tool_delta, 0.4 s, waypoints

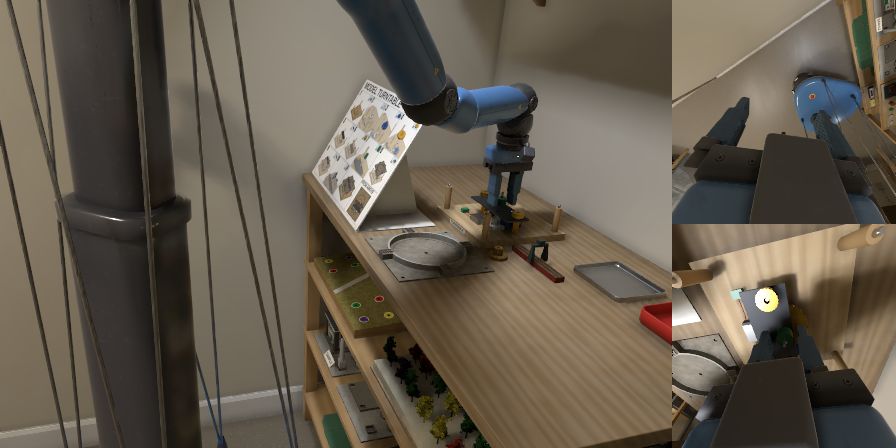R 396 440 1216, 0 100 0, 96 0 28, 38. L -478 393 1318, 0 100 0, 92 0 -40, 94. Base. Camera 1367, 1 39 92, 100 -4 0

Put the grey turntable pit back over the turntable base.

R501500482 L500500500 B500500500
